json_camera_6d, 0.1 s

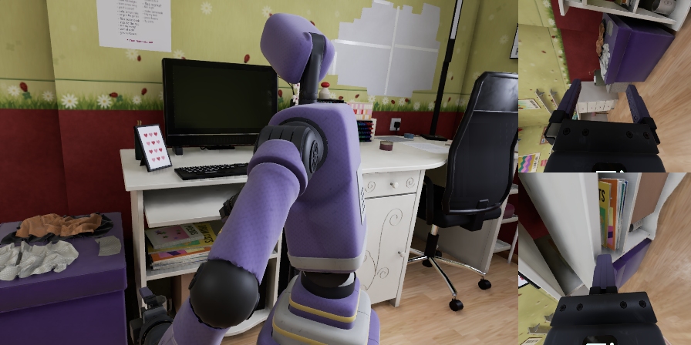R -114 155 1113, -45 45 77, 33 89 -32, 0. L -234 285 687, -51 -7 86, 5 99 11, 68. Camera 1062, 6 -96 -27
{"right": {"position": [-0.114, 0.155, 1.113], "rotation": [0.829, -0.110, 0.549, 0.332, 0.886, -0.324], "gripper": 0.000}, "left": {"position": [-0.234, 0.285, 0.687], "rotation": [0.858, -0.096, 0.505, 0.049, 0.993, 0.106], "gripper": 0.068}}

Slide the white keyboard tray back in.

{"right": {"position": [-0.132, 0.142, 1.155], "rotation": [0.874, -0.087, 0.478, 0.272, 0.902, -0.334], "gripper": 0.000}, "left": {"position": [-0.234, 0.285, 0.687], "rotation": [0.858, -0.096, 0.505, 0.048, 0.993, 0.106], "gripper": 0.068}}
